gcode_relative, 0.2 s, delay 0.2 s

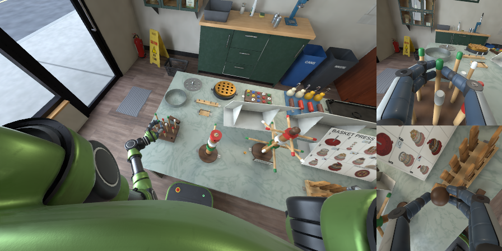R 269 -757 214, 51 -19 -84, -75 -57 -33, 28, tips 0 -23 145, 12 22 146, -12 22 146. L 507 307 143, 99 -8 -14, -8 -100 0, 8, tips 0 12 145, 12 -14 147, -12 -12 146. Base. Camera 97 11 898, 49 10 -86, 20 -98 0

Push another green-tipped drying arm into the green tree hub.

T1 G91 G1 X0.0 Y0.0 Z0.0 A0.0 B0.0 C0.0 S12.6
T2 G91 G1 X0.0 Y-1.3 Z29.3 A1.1 B0.3 C-0.1 S0.0
